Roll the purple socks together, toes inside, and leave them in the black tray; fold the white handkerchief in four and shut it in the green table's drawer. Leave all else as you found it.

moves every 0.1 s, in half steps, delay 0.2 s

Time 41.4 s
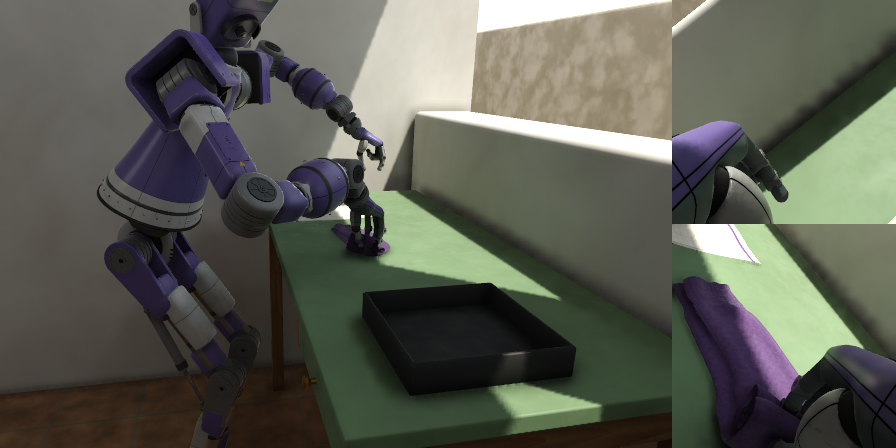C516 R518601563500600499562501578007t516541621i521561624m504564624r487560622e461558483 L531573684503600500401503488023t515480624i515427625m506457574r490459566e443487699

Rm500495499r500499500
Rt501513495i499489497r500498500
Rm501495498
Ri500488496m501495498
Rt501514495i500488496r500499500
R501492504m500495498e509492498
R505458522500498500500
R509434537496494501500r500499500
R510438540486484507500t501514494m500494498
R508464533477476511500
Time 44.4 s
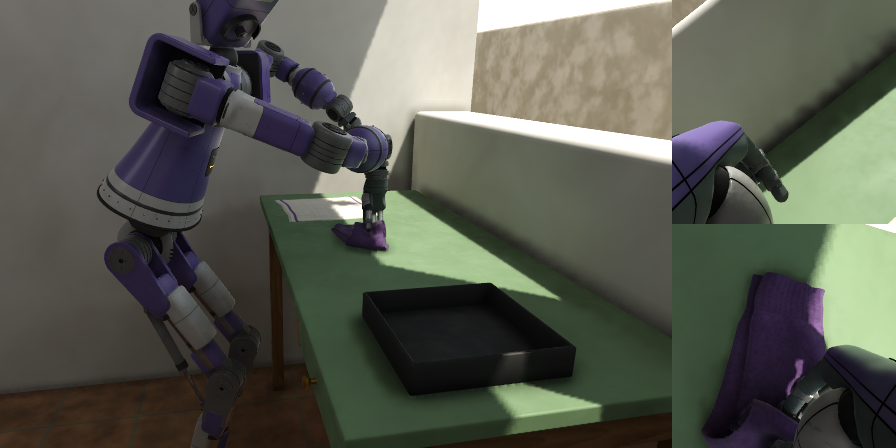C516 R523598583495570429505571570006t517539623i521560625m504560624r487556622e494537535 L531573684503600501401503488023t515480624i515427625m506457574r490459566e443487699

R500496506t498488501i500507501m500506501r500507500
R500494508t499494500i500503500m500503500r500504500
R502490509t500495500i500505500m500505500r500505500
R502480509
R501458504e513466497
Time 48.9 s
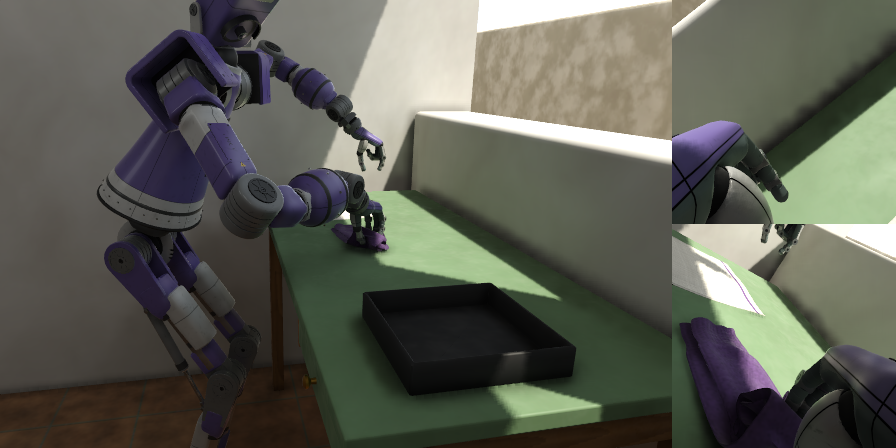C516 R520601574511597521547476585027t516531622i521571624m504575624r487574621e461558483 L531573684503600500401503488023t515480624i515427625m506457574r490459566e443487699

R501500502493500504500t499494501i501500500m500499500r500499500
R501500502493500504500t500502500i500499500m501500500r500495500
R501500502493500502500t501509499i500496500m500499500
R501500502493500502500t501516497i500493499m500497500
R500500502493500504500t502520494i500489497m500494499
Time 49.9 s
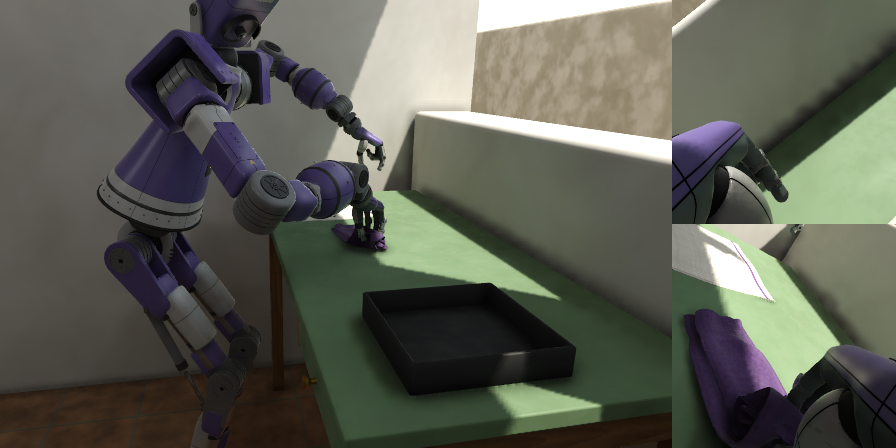C516 R521601575505599509548490587011t516540621i521565624m504568624r487567621e467557487 L531573684503600501401503488023t515480624i515427625m506457574r490459566e443487699

R501502502493500504500i500491498m500497500
R501502502493500502500t501511496i500490497r500498500
R500500500493500502500t501512496m500496500r500497500
R500500500493500504500
R501502502493500504500i500490497
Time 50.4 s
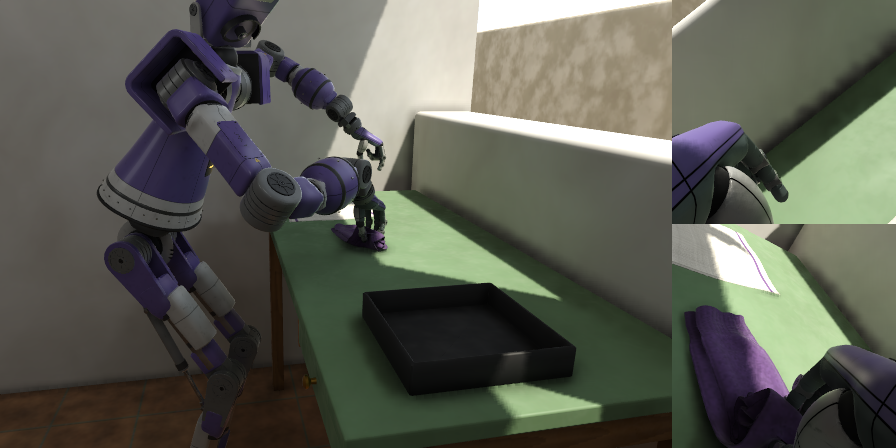C516 R521601575502600504549495587010t517539622i521564624m504565624r487564621e469556489 L531573684503600501401503488023t515480624i515427625m506457574r490459566e443487699

R501502502t501513495i500489497m500496499r501498500
hold
Rr500498500
Rt500514495i499489497
hold
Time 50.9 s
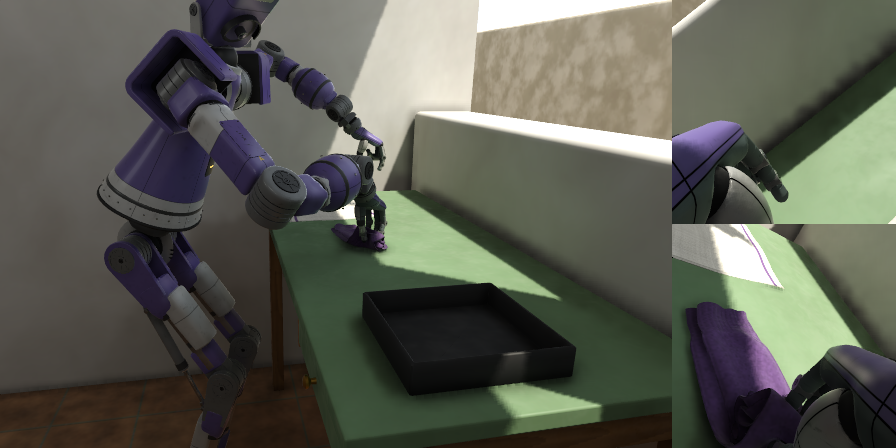C516 R521601575500600500549500587009t517539623i521563625m504564624r487561622e471556491 L531573684503600500401503488023t515480624i515427625m506457574r490459566e443487699

Rr500498500
Rt501515494i500488496m501496498
Rm501496499
hold
R500500502i499488497
R500472516500498502500r500498499
R499440535498496501500
R501434544489488501500t500516494m500496498r500498499
R500454539481478503500i500488496
R501478529474472504500r501498500
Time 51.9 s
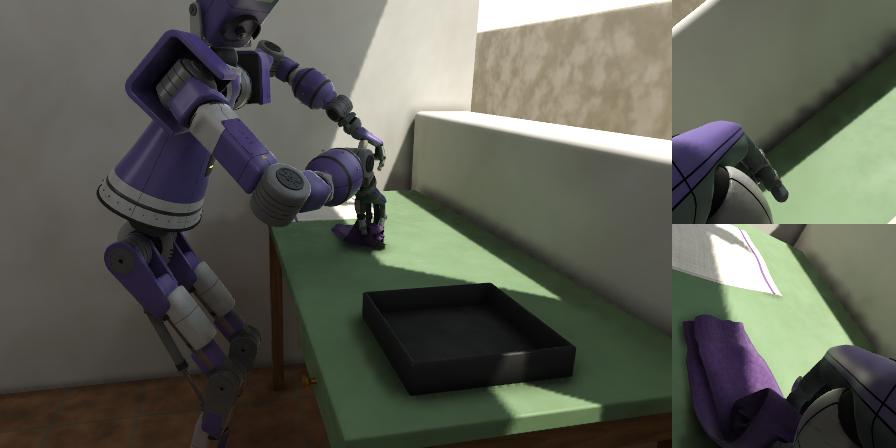C516 R521595579499600499548501588008t517539623i521562625m504563625r487560622e474554493 L531573684503600501401503488023t515480624i515427625m506457574r490459566e443487699

R501496521474472506500i499487496m500496499
R500506516472470505500
R500508516472470503500t500517493
R499506518474470504500r500498499
R499502520474470506500m500496499
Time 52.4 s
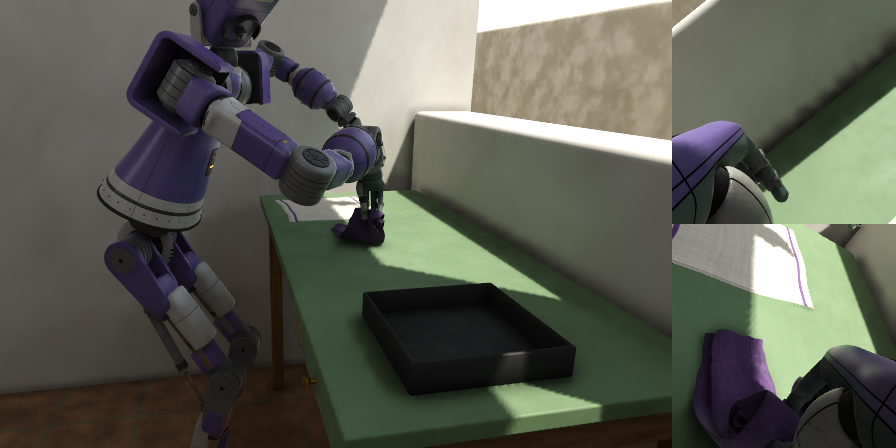C516 R521590585498598478527522594008t517539623i520562625m504562624r488559622e486547506 L531573684503600501401503488023t515480624i515427625m506457574r490459566e443487699

R499498520474470506500
R498498522472470503500
R498502522472472503500
R498506522472472505500i500487496
R498514524474480504500e511470569
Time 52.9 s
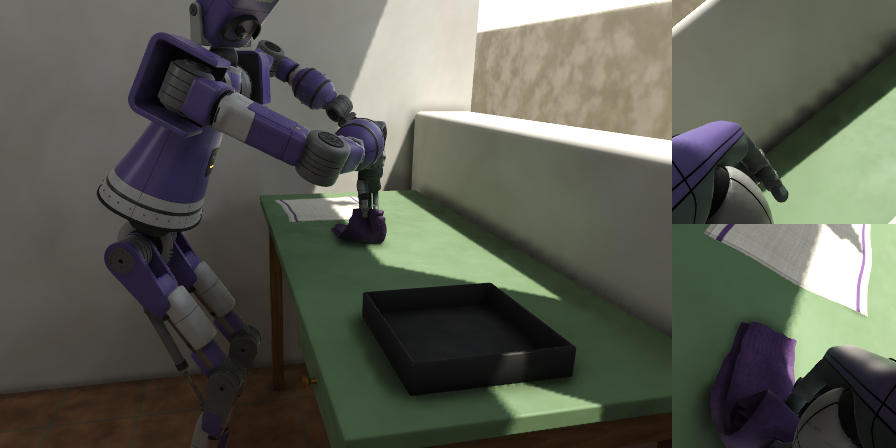C516 R521590589504590456500544590007t518539623i520562625m504561624r488558621e493540521 L531573684503600501401503488023t515480624i515427625m506457574r490459566e443487699

R499524527473488499500e506474574
R501532529472496495500t499518493r500498500
R498536531472498495500
R498526524480500497500t499517494i500488496
R498510514t499516494
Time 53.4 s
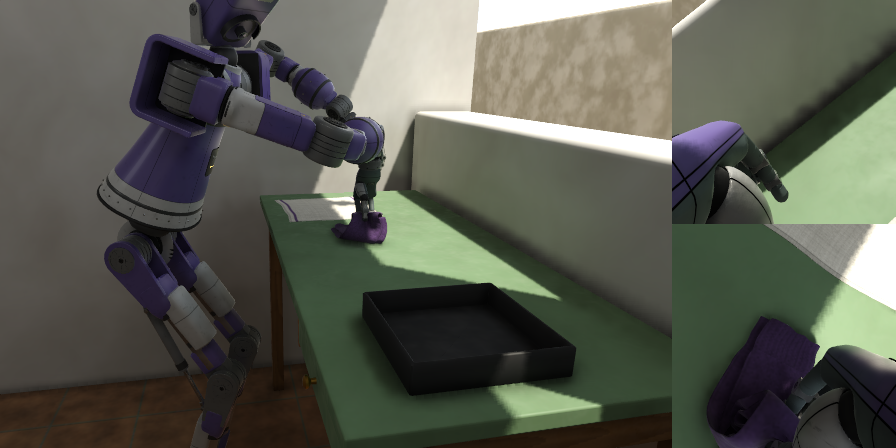C516 R521594595510576436487565575007t518538623i520561625m504561624r488558622e495535540 L531573684503600501401503488023t515480624i515427625m506457574r490459566e443487699

R500500506t499513495i500491497m500498499r500500499
R499498506t498504498i500495498m500499500r500502500
R499498506t497491501i500504500m500505501r500509500
R499498506t497494501i501500500m500501501r500504500
R500498506t497490500i501506500m500506500r500507500
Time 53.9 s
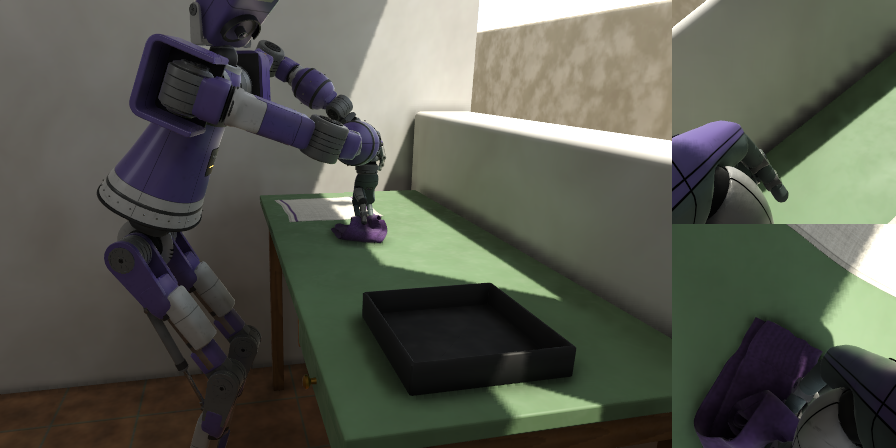C516 R520597598511570430488571569008t518538624i521561625m504561624r487558621e493535549 L531573683503600501401503488023t515480624i515427625m506457574r490459566e443487699

R500494508t498495500i500501500m500501500r500501500
R498492508t499492499i500506500m500506500r500506500
R498486510t500494500i500506500m500506500r500506500
R499468506t501496500i500505500
R500446502t501500500i500501500m500501500r500502500
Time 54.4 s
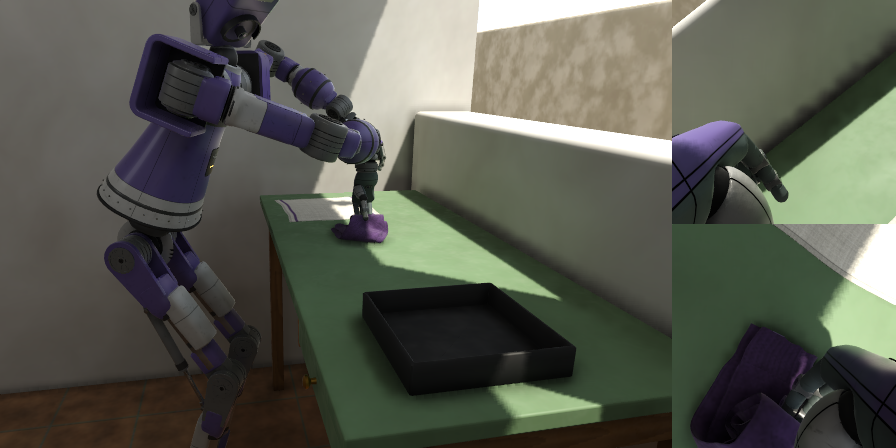C516 R520596600511570430488571569025t514526624i521566625m504566625r487566622e493534551 L531573684503600500401503488023t515480624i515427625m506457574r490459566e443487699

R502452486511504499500t500495500i500505500m500505500r500505500
R503472472525506500500t500490500i500511500m500510500r500511500e522492421
R506488460532510502500t500485500i500515500m500515500r500514500e518502399
R507490458536510503500t500484500i500516500m500516500r500516500
R504492460536510503500
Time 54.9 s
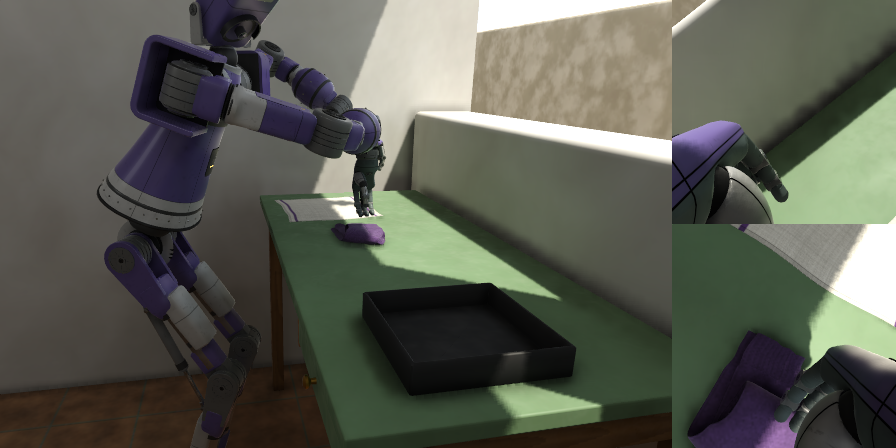C516 R520587599510576435490565575043t515518624i521576626m504576625r487576622e496531543 L531573684503600500401503488023t515480624i515427625m506457574r490459566e443487699

R504492460535510501500
R505492458535512501500
R504492460534510503500
R505494458534510503500
R504494460532510502500
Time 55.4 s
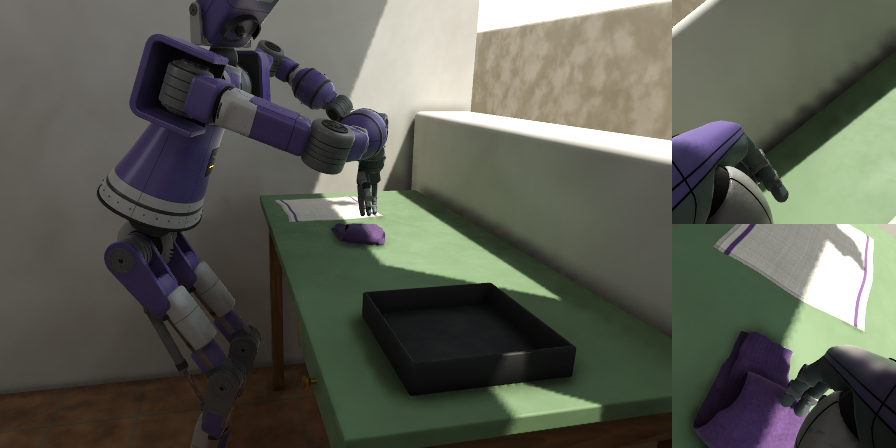C516 R521585589505592462497538592074t515502624i521592626m504591625r487592622e495536518 L531573684503600500401503488023t515480624i515427625m506457574r490459566e443487699

R505494458534510503500
R507494458535510501500
R507494458535510501500
R504494460534510503500
R501496471524508502500
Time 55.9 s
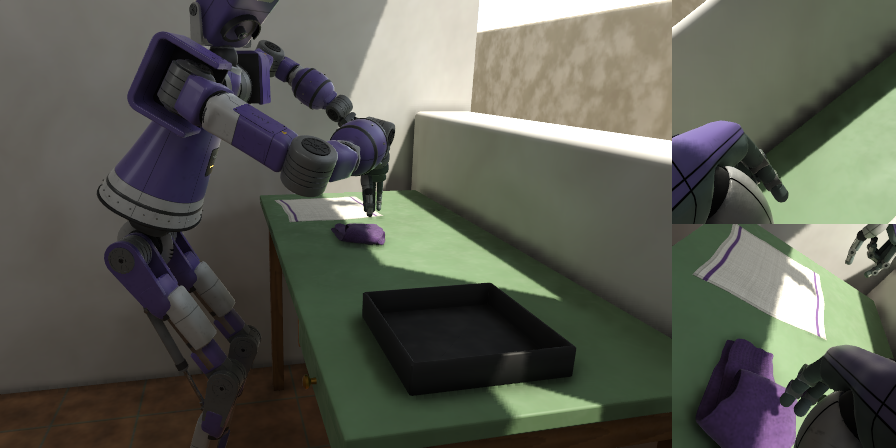C516 R522583580501600492505508600075t515502624i521592626m504592625r487592622e485543498 L531573684503600500401503488023t515480624i515427625m506457574r490459566e443487699

R501500488
hold
hold
R490522524515506498500t500498500i500502500m500502500r500502500
R482544545528512495500t500497500i500503500m500503500r500503500e463546499
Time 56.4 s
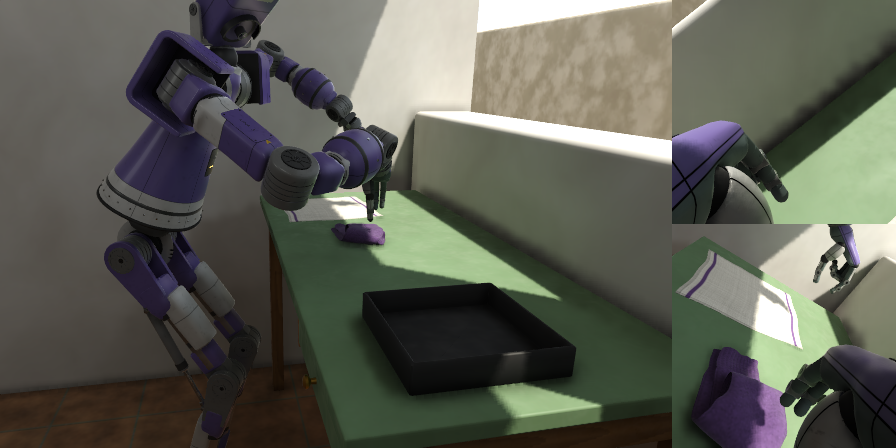C516 R523583575501600508510492599075t515502624i521592626m504592625r487592622e478546489 L531573684503600500401503488023t515480624i515427625m506457574r490459566e443487699

R476558554534516494500t500494500i500506500m500506500r500506500e450558502
R478554552534516494500e449558505
R484548537524512496500
R493540521
R502530509
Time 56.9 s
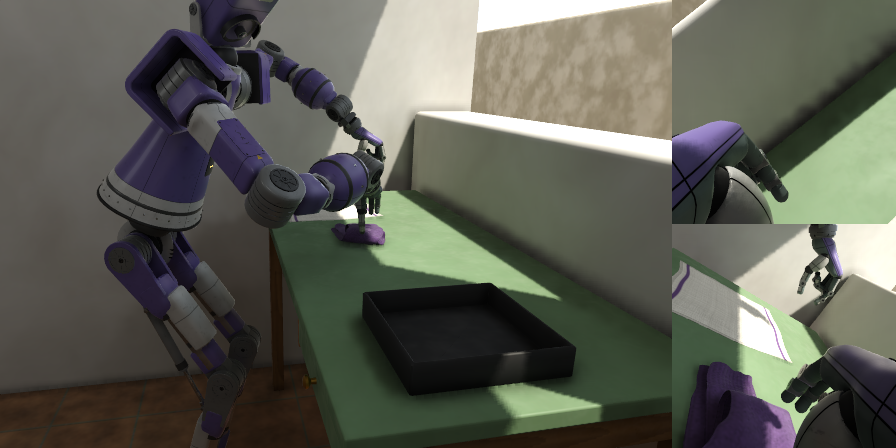C516 R519592585506596529519470594086t515496624i521598626m504597625r487598622e470556490 L531573684503600500401503488023t515480624i515427625m506457574r490459566e443487699

R501530504
R501520502
Rt500503500i500498500m500498500r500498500
R500502502498500500500t500505501m500499500
R500502502496500501500t500511502i499495501m500497501r500494500
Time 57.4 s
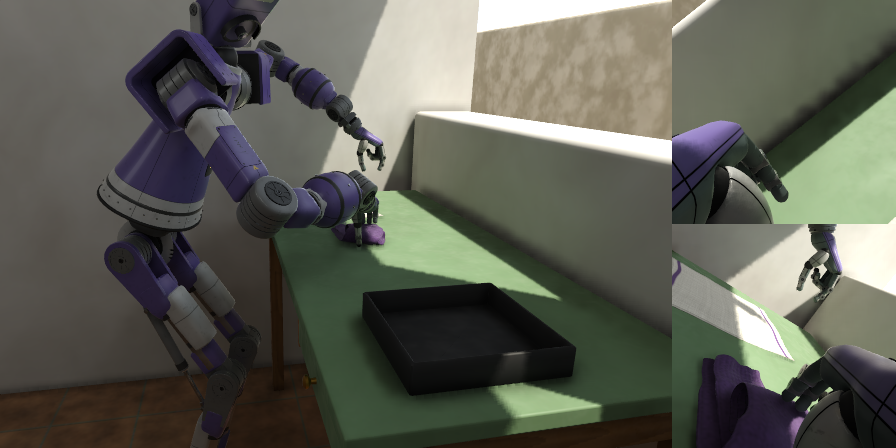C516 R519600589507594533521466592088t515495624i521598626m504598625r487598622e467561492 L531573684503600501401503488023t515480624i515427625m506457574r490459566e443487699

R501502504494500500500t501518501i499492501m500495500
R501500502493500502500t501516501i500492501m500495500r500496500
R500498502493500502500t501517499i500491500m500494499r500498500
R500500502494500500500t500514498i500490500m500493500r500495500
R500500502494500500500t500512497i500490499m500492499r500493500
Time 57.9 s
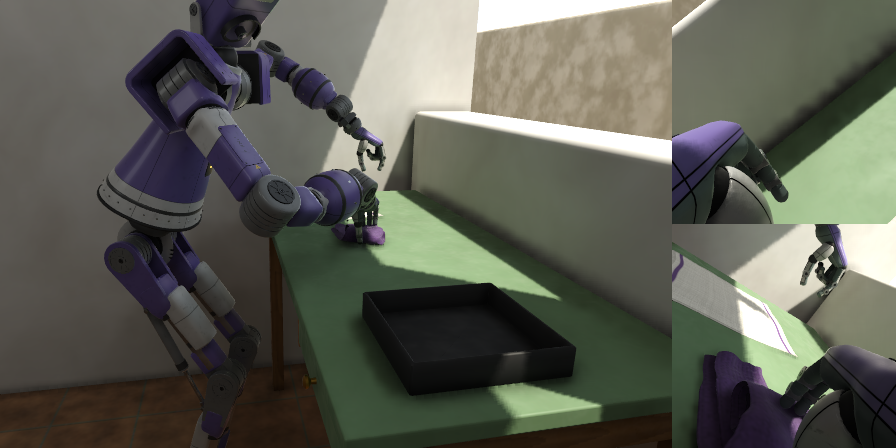C516 R519601589507595529521470593064t516512626i521590627m504592625r487592622e468560493 L531573684503600500401503488023t515480624i515427625m506457574r490459566e443487699

R501500502493500502500t500510497i500489498m500489499r500492500
R501498502493500502500t500502499i500495499m500493500r500495500
Rt499492501i500501500m500497501r500496500
R500500502496498501500t499485502i500505500m500501501
R500502502494500500500t499490501i500502500m500499500r500496500
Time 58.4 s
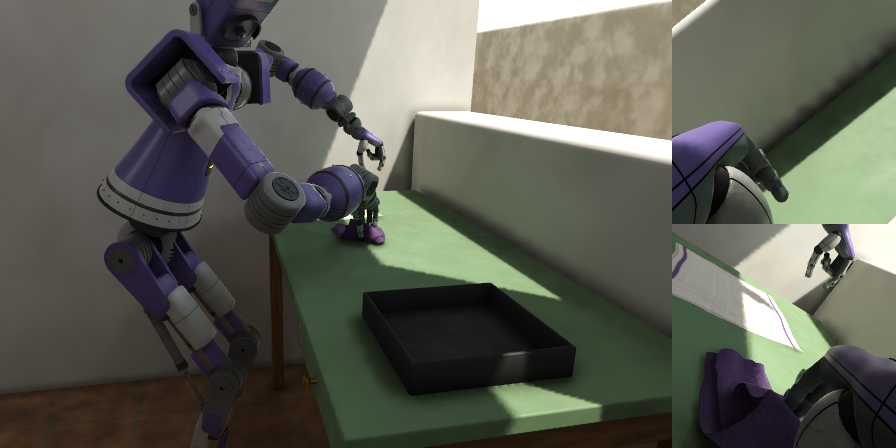C516 R519601589505597523522476595034t516529623i521575625m504579624r487583622e470559495 L531573684503600501401503488023t515480624i515427625m506457574r490459566e443487699

R501502502491500502500m500498500
R501500502493500502500t500502500i500497500m500497500
R501500502493500502500t500504500i500498500m500499500r500494500
R500500502494500500500t501513498i500494499m500497499
R500500502494500500500t501520496i500490498m500495499r500495500
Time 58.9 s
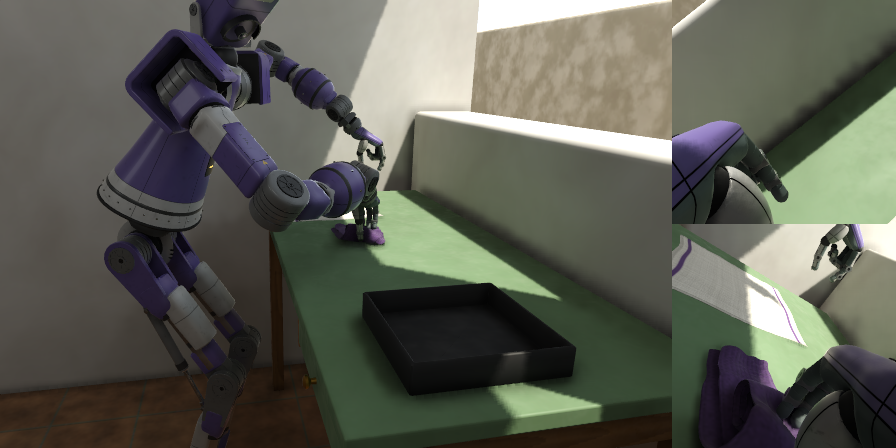C516 R519601590504598518522481596046t515516624i521577625m504578625r487579622e472558496 L531573684503600501401503488023t515480624i515427625m506457574r490459566e443487699

R501500502494500500500t502520495i500488498m500493499r500497500
R501502502493500502500t501515496i500490498m500493499r500496500
R502500500493500502500t501509498i500492499m500494499r500495500
R500502500493500502500t500506499i500493499m500495499r500494500
R500502502494500500500t501506499m500496500r500495500
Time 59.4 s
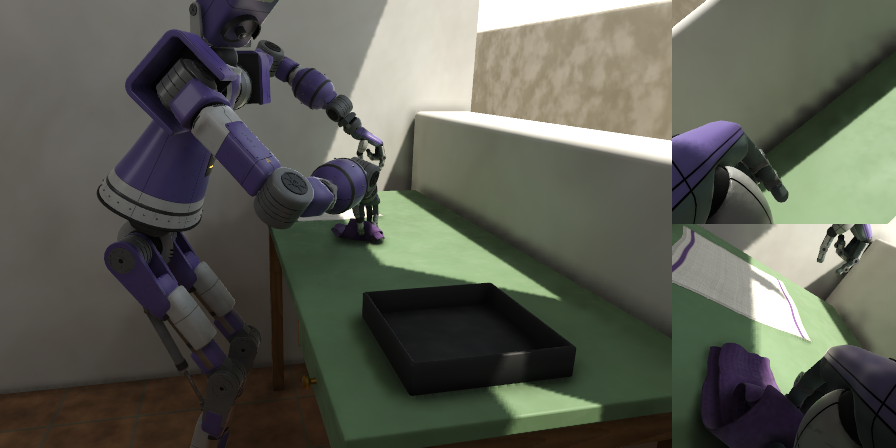C516 R519601590503599513522487597014t516539620i521566623m504571624r487572622e475558498 L531573684503600501401503488023t515480624i515427625m506457574r490459566e443487699

R499500504494500500500t501507498i500493499m500496500r500496500
R500500502493500502500t501508498i500492499m500496500r500496500
R501500502493500502500t501509497i500491498m500496499
R501502502494500500500t501510497m500496500r500497500
R500502502494500500500t501511496i499491497m501496499r500497500
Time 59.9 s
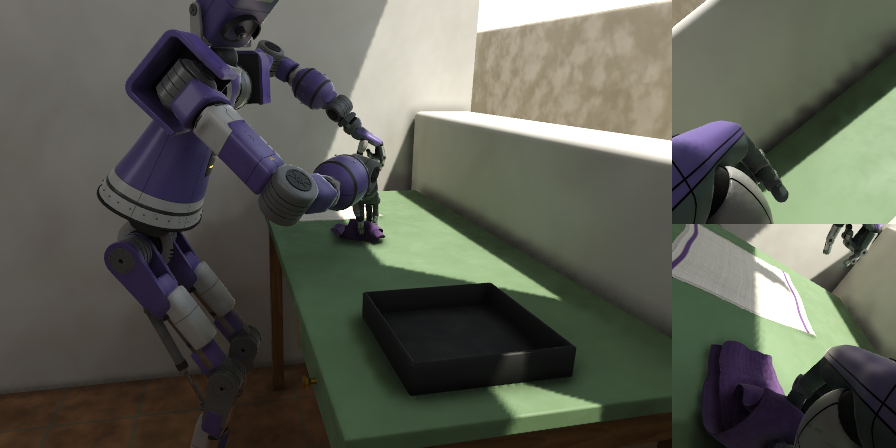C516 R519601590502600507522493597009t516540621i521563624m504565624r487564622e476557500 L531573684503600500401503488023t515480624i515427625m506457574r490459566e443487699

R500502502493500502500m501496499
R500502502493500502500i499490497m500495499r500497499
R501502502494500500500m500496499
Rt501512496
Ri500490497m500496499
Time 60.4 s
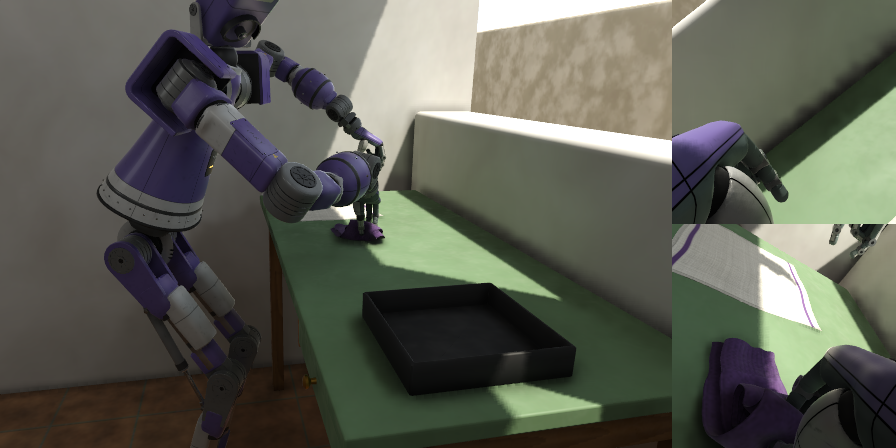C516 R519601591500600501522499598008t516540622i521562624m504563624r487561622e479556502 L531573684503600501401503488023t515480624i515427625m506457574r490459566e443487699

Rt501513495
Ri500489497r500498500
R501500494
R509496465m500495499
R518492439t501514495
R520480437r500498500
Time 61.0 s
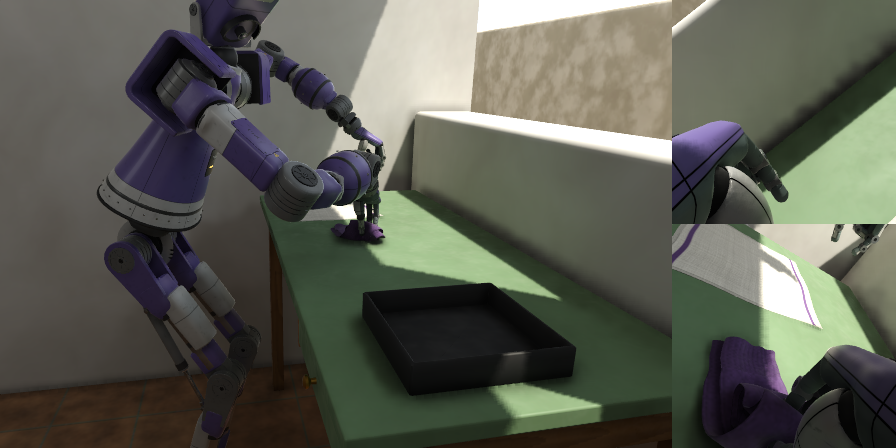C516 R519601590500600500522500598007t516540622i521562625m504562624r487559622e479555503 L531573684503600500401503488023t515480624i515427625m506457574r490459566e443487699

R514468460500498502500i499488496m501495498
R502452500494496500500t501515494
R491446535488490499500
R487458544480484499500
R491478537471478499500
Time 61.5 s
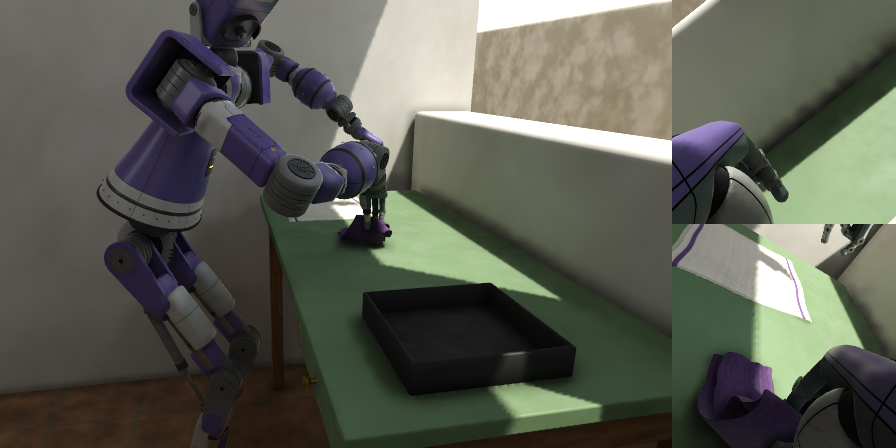C516 R522592582500600496519504598007t516540622i520562625m504561625r487558622e481550498 L531573684503600501401503488023t515480624i515427625m506457574r490459566e443487699

R493498527467476500500
R494506523469474500500
R492506523469474500500
R492502523469474498500
R492498525468474498500
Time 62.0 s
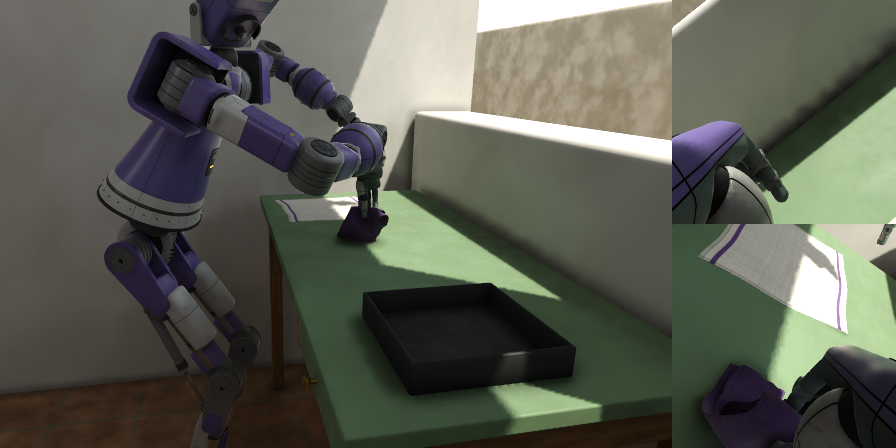C516 R520590588504596473501527596007t517539623i520562625m504561625r487558622e489544510 L531573684503600501401503488023t515480624i515427625m506457574r490459566e443487699

R494498525468476498500e521466570
R491502529469476498500e518468575
R490506530469476498500e513466578
R490516530468482496500e504476582
R490524532469490494500e496484588
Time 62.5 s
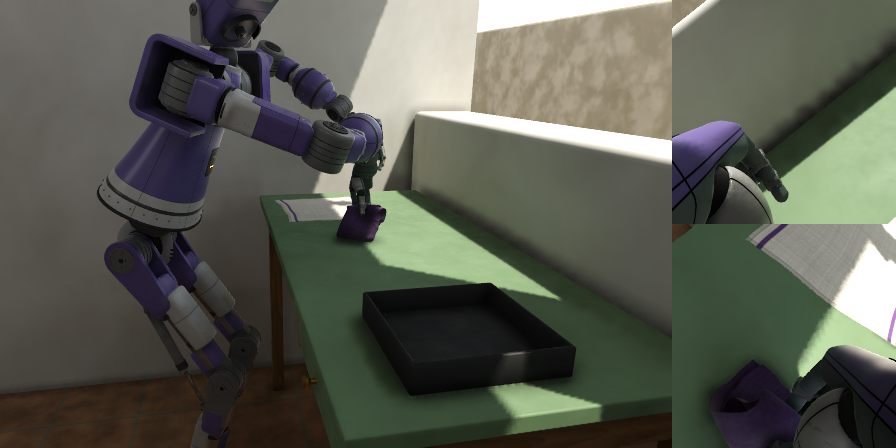C516 R518590594514585450481552583007t517539623i520561625m504561624r487558622e495536528 L531573684503600501401503488023t515480624i515427625m506457574r490459566e443487699

R487538536469496492500
R489538534471498491500r500499500
R491526527481500493500
R497508514
R499500506t500510496i500491498m500497499r500501500
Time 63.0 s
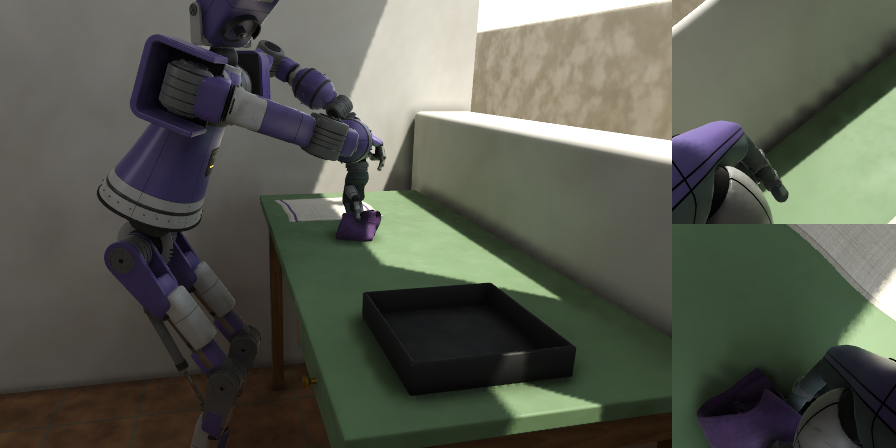C516 R516597602522567429480574564007t517539623i520561625m504561624r487557622e492533553 L531573684503600501401503488023t515480624i515427625m506457574r490459566e443487699

R499498506t499499500i501498500m500501500r500505500
R498498508t498491502i501503501m500504501r500508500
R498498508t498491501r500505500
R499496506t498489501i500506500m500506501r500506500
R499494506t499495500i500502499m500501500r500501500
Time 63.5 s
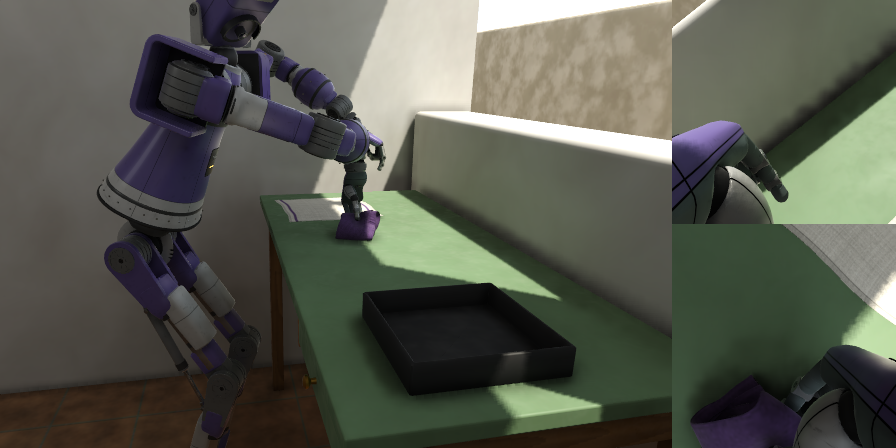C516 R515596604522567429480574564017t516532624i521564626m504564625r487564622e492533555 L531573684503600500401503488023t515480624i515427625m506457574r490459566e443487699

R498492508t500494500i500505500m500505500r500505500
R498484508t500497500
R499464506i500503500
R500446500502500500500t500499500i500502500m500502500r500502499
R504454485514504503500t500494500i500507500m500506500r500507499
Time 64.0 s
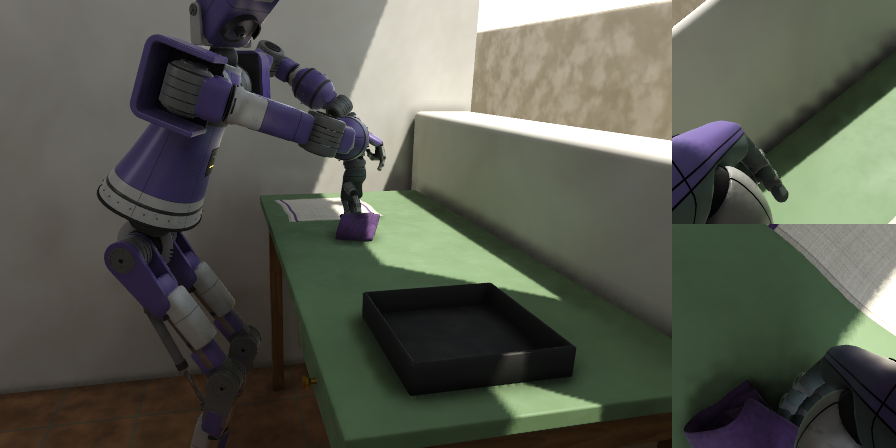C516 R515592605522567429480574564031t515524624i521569626m504570626r487570622e492531556 L531573684503600500401503488023t515480624i515427625m506457574r490459566e443487699

R508474469528508505500t500488500i500512500m500512500r500513500
R510490459536512505500t500484500i500516500m500516500r501515500
R510492459536512505500t500482500i500517500m500517500r500517500e516508399
R510492459535512507500t500482500i500517500m500517500r500516500e508506399
R510490461537510508500t500482499i500517499m500517499r500517500e498512402
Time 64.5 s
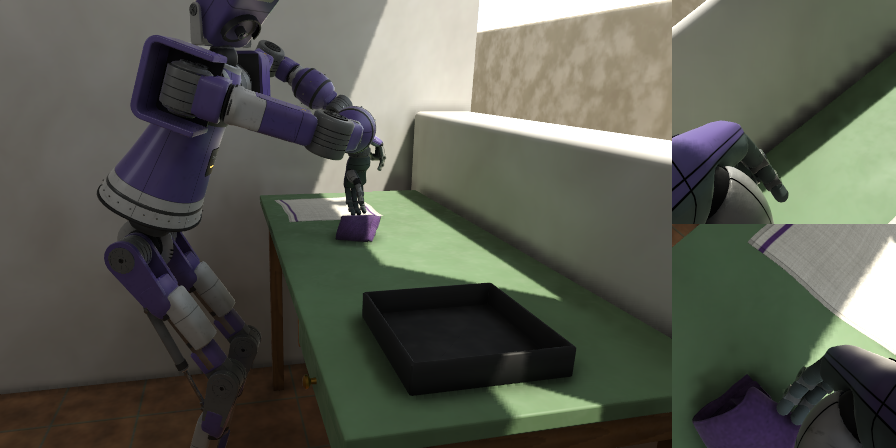C516 R516586600517580442482560578059t515510625i521585626m504584626r488584622e496531542 L531573683503600500401503488023t515480624i515427625m506457574r490459566e443487699

R510492459537510508500t500486498i500512498m500514499r500514500
R510494459535512507500r500508500
R510494459536512505500m500503500r500504500
R510494461536510505500
R510494459538510506500
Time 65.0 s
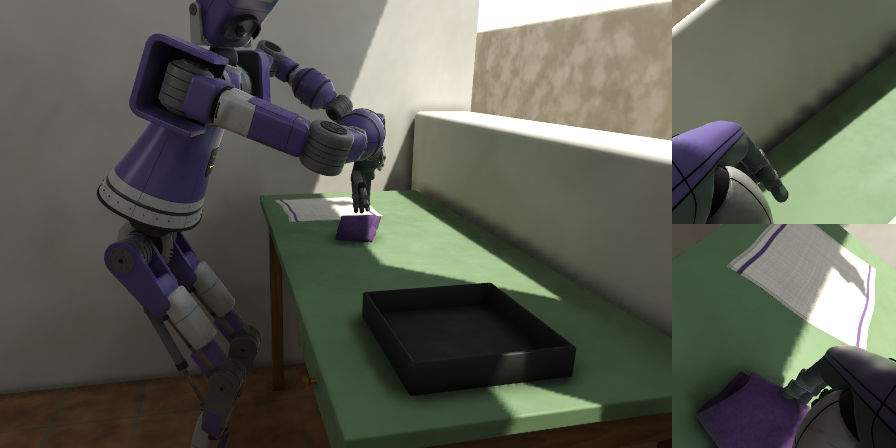C516 R518584590507596473489528595096t515488623i521601626m504606625r487607622e493537513 L531573684503600500401503488023t515480624i515427625m506457574r490459566e443487699

R510494461537510508500
R509496459535512507500
R508496461533510507500
R506498475522506504500
hold
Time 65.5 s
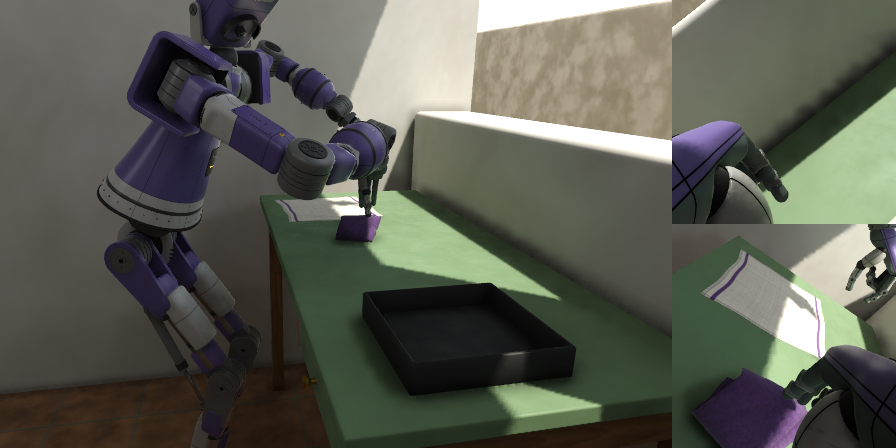C516 R520583582501600502497498600096t515487623i521601626m504606625r487607622e485543498 L531573684503600500401503488023t515480624i515427625m506457574r490459566e443487699

hold
hold
hold
hold
hold
hold
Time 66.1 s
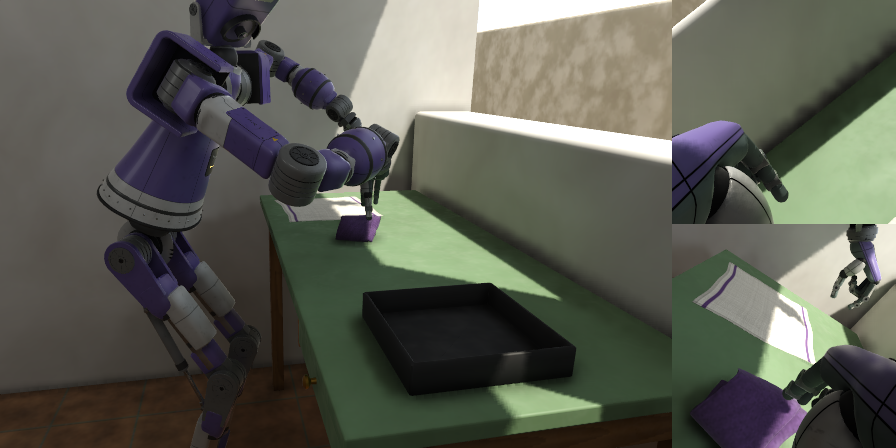C516 R521583580500600508499492600096t515487623i521601626m504606625r487607622e481545493 L531573684503600501401503488023t515480624i515427625m506457574r490459566e443487699

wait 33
R488510522498506500500
R476518543496510501500
R469524556496510501500
R471524555496510499500
R472528553496510499500
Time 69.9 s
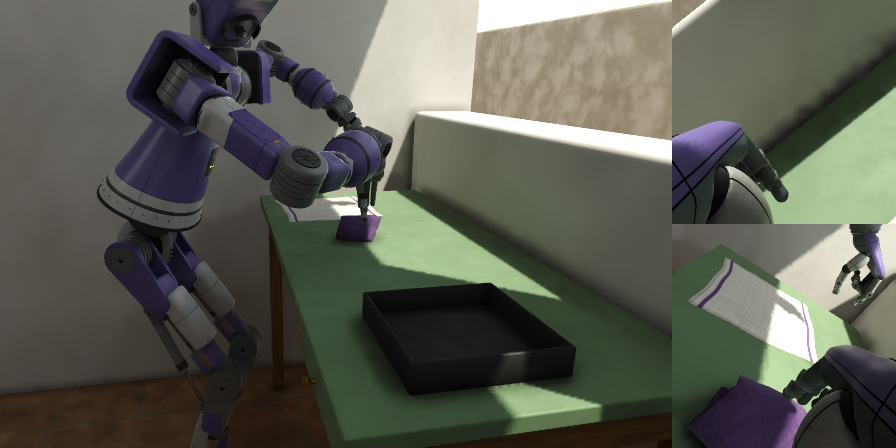C516 R518585586500600506503494600096t515487623i521602626m504606625r487607622e482546495 L531573684503600501401503488023t515480624i515427625m506457574r490459566e443487699

R475530547496510499500
R484542531496508501500
R492554516e492518514
R499564506e488520507
R500562500
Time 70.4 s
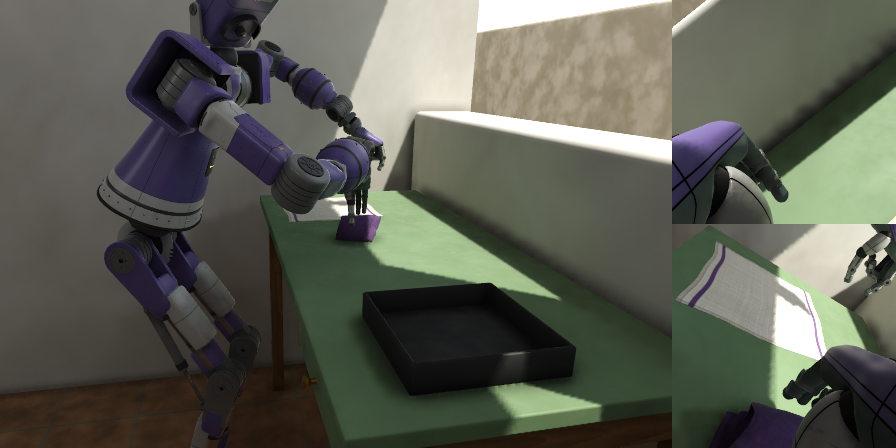C516 R512594596500600502511498599096t515487623i521602626m504606625r487607622e482551503 L531573684503600500401503488023t515480624i515427625m506457574r490459566e443487699

R500540500
hold
R500500500
Rt500503501i500502499m500497500r500497500
hold
Rt500505501i499500500
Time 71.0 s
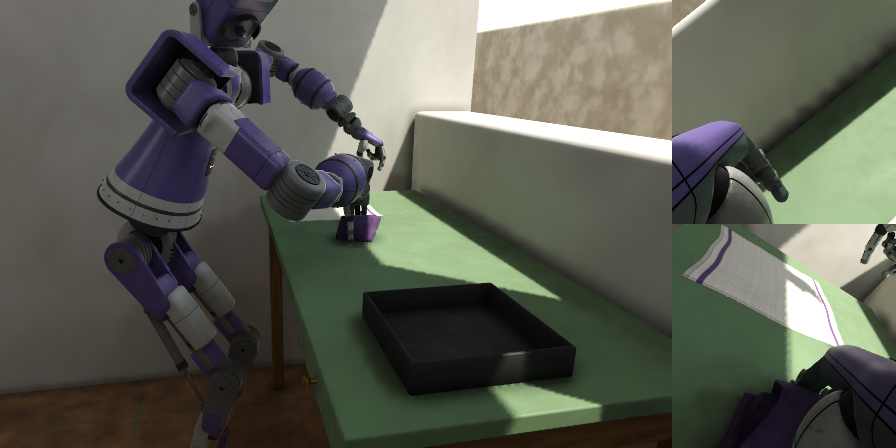C516 R512604597500600503511497599096t515487623i521602626m504606625r487607622e480555505 L531573684503600501401503488023t515480624i515427625m506457574r490459566e443487699

Rt500506501i500503499r500494500
Rt500510502i500499500m500498500
Rt500514502i500496501m500496500r500495500
Rt501515502i500495501m500495501
Rt501518501i500494501m500494501r500498500
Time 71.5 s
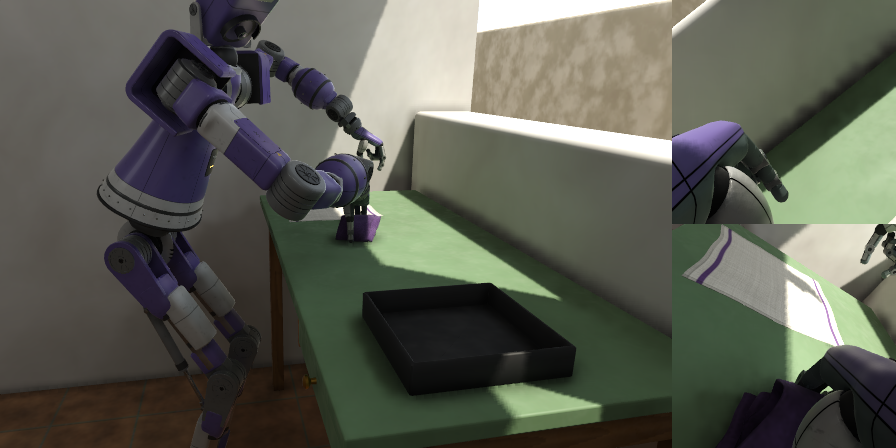C516 R512604597500600503511497599084t515500625i521596627m504602625r487599622e480555505 L531573684503600500401503488023t515480624i515427625m506457574r490459566e443487699

Rt501515500i500495501m500494501r500498500
Rt500511499i500497500m500496500r500498500
Rt500507499i500498499m500496500r500497500
Rt500506498i500496498m500495499r500495500
Rt500509497i500492498m500488499r500493500
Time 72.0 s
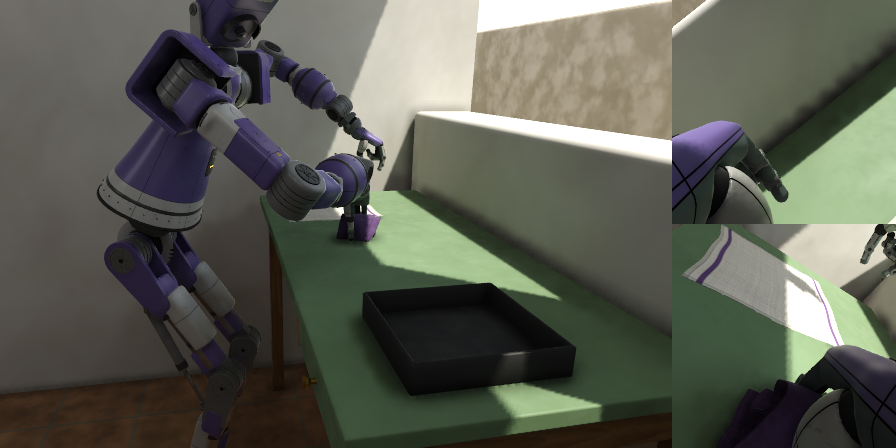C516 R512604597500600503511497599056t516519626i520587629m504594626r487596622e480555505 L531573684503600500401503488023t515480624i515427625m506457574r490459566e443487699

Rt500502498i500495498m500492499
Rt499488500i501503499m500499500r500498500
Rt499478501i501510499m500506500r500501500
hold
Rt500489500
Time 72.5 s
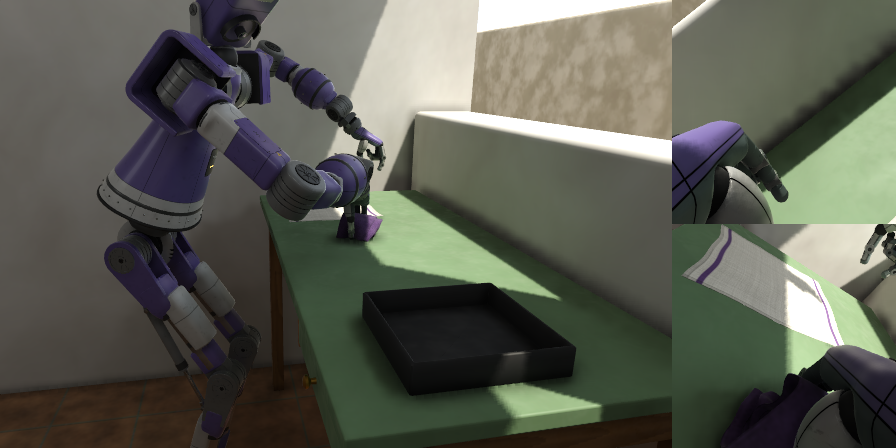C516 R512604597500600503511497599057t515514624i521585626m504587625r487590622e480555505 L531573684503600500401503488023t515480624i515427625m506457574r490459566e443487699

Ri500502500
hold
Rt500502500i500498500m500497500r500498500
Rt500508500i500495500m500498500r500494500
Rt501516500i499491500m500496500
Rt501522499i499488500m500494500r500494500
Rt501516498i500490499m500492499r500494500
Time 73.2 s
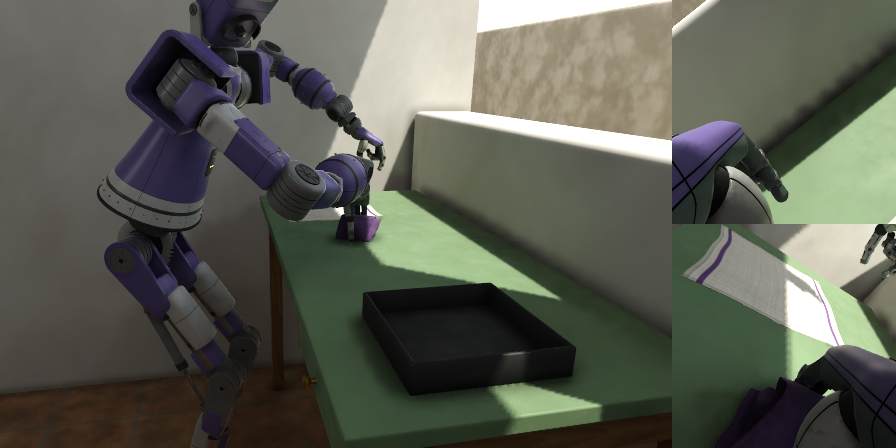C516 R512604597500600503511497599067t515506625i521588625m504588625r487589622e480555505 L531573684503600500401503488023t515480624i515427625m506457574r490459566e443487699

Rt500508498i500492499m500492499r500491500
Ri500495500m500493500r500491500
Rt499497500i500499500m500497500r500495500
Rt499491502i500505501m500502501r500503500
Rt499487502i500508501m500505501r500507500
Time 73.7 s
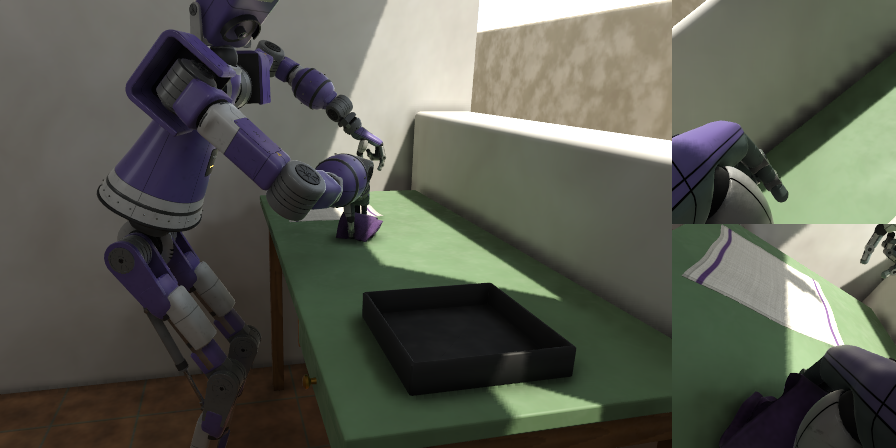C516 R512604597500600503511497599035t516526623i521574625m504578624r487577622e480555505 L531573684503600500401503488023t515480624i515427625m506457574r490459566e443487699

Ri500507500
Rt500494500
hold
hold
Rt500502500i500497500m500498500r500498500
